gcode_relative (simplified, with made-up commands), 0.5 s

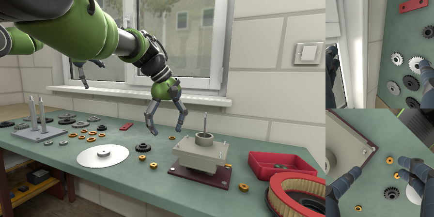R 344 -239 147, -4 -4 -100, -69 73 0, 59, tips 0 -39 146, 12 37 147, -12 38 147. L 562 261 288, 69 1 -72, -72 1 -69, 126, tips 0 75 145, 12 -74 147, -12 -74 147. Base. Camera -121 -441 315, 89 41 -21, 42 -91 2

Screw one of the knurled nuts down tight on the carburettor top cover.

T1 G91 G1 X30.3 Y75.7 Z-59.0 A1.5 B-1.3 C25.8 S59.3
T2 G91 G1 X0.8 Y-0.2 Z-0.4
